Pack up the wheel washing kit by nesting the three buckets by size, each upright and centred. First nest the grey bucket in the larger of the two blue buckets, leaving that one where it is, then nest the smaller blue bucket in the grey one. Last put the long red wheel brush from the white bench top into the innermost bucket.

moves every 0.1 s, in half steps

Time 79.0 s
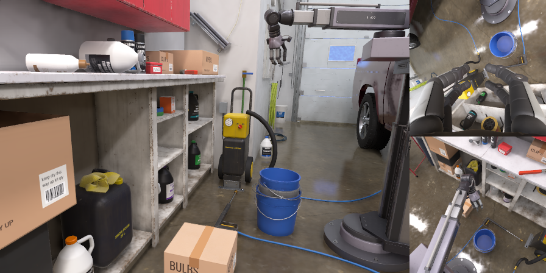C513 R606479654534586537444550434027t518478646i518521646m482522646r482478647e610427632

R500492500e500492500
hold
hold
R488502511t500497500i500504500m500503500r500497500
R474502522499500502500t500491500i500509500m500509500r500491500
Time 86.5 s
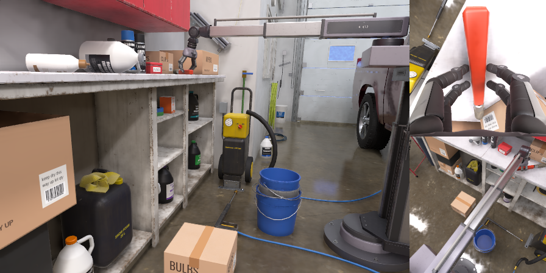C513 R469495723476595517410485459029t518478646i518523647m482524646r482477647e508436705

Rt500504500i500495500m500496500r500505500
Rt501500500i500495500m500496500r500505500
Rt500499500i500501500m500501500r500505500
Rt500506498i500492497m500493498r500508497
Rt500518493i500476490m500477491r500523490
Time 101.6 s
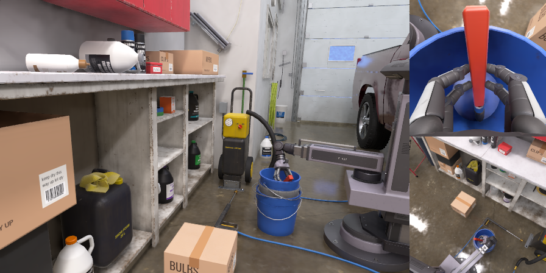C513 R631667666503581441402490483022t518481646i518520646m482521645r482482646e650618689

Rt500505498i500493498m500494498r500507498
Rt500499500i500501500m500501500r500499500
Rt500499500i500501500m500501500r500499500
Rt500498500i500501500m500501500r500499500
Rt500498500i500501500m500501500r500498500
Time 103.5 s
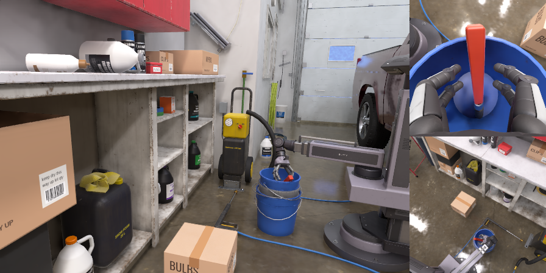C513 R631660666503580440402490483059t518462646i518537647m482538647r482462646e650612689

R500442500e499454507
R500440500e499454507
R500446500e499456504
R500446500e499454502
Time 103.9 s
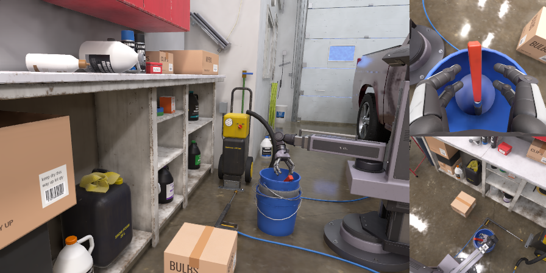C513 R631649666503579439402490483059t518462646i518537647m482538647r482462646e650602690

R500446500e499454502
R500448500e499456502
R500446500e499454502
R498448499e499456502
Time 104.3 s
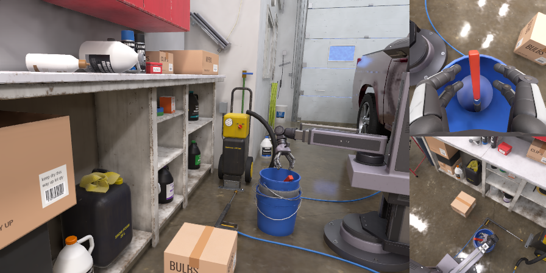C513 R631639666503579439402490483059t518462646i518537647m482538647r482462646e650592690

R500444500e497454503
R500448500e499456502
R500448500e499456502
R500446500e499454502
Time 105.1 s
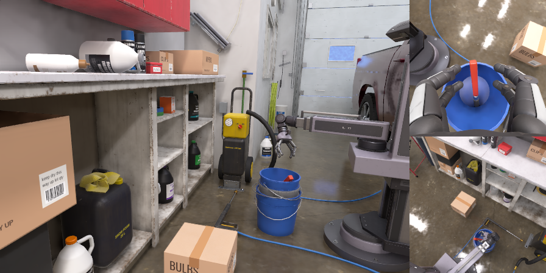C513 R631619666503580440402490483059t518462646i518537647m482538647r482462646e650572690

R500472500e500468494
R500484500e498484499
hold
hold
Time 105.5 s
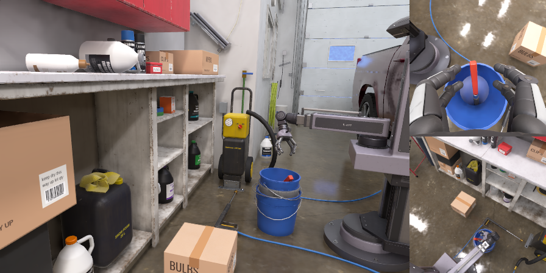C513 R631616666503580440402490483059t518462646i518537647m482538647r482462646e650567689

hold
hold
hold
hold
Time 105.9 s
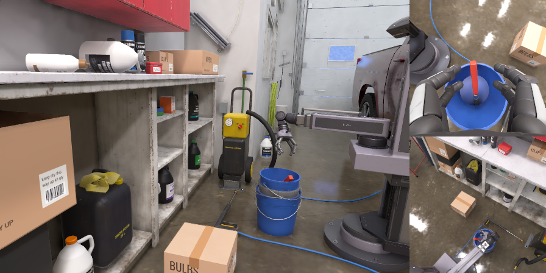C513 R631617666503580440402491483059t518462646i518537647m482538647r482462646e650567689

hold
hold
hold
hold
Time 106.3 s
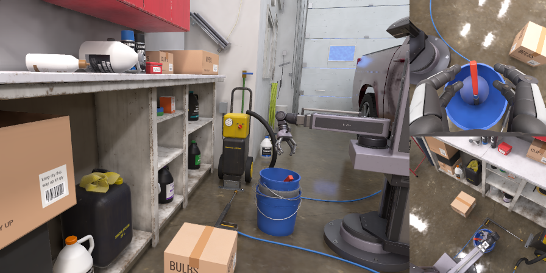C513 R631617666503580440402491483059t518462646i518537647m482538647r482462646e650567689

done
